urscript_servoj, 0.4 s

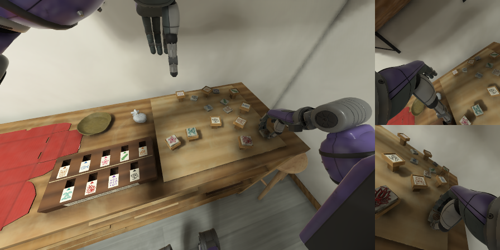R joints 11 39 36 130 46 -85 11, 382 -408 831, 0 0 -100, 99 -14 0, 29, tips 15 24 124, 24 67 126, 6 68 125, -10 40 62. L joints 129 8 -63 102 63 -115 81, 480 -64 1109, 0 0 -100, -100 0 0, 96, tips 15 12 123, 21 -106 124, 4 -106 125, -13 -107 122. Torso joints 355. Base. Head -16 50. Camera 181 -22 1229, 62 -18 -77, -28 -96 0
servoj([0.1888, 0.6848, 0.6264, 2.2728, 0.8002, -1.4759, 0.1874]) # right
rq_move(179) # right
set_thumb([0.015, 0.024, 0.124]) # right
set_index([0.024, 0.067, 0.126]) # right
set_middle([0.006, 0.068, 0.125]) # right
set_ring([-0.010, 0.040, 0.062]) # right
servoj([2.2581, 0.1389, -1.0979, 1.7734, 1.1047, -2.0093, 1.4069]) # left
rq_move(0) # left
set_thumb([0.015, 0.012, 0.123]) # left
set_index([0.021, -0.106, 0.124]) # left
set_middle([0.004, -0.106, 0.125]) # left
set_ring([-0.013, -0.107, 0.122]) # left
set_torso([0.355])
set_base([0.000, 0.000, 0.0000])
set_head([-0.2857, 0.8739])

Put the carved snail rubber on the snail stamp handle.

servoj([0.4492, 0.8575, 0.4431, 2.1988, 0.8963, -1.5500, 0.2481]) # right
rq_move(218) # right
set_thumb([0.017, 0.045, 0.119]) # right
set_index([0.022, 0.055, 0.123]) # right
set_middle([0.005, 0.059, 0.122]) # right
set_ring([-0.010, 0.041, 0.057]) # right
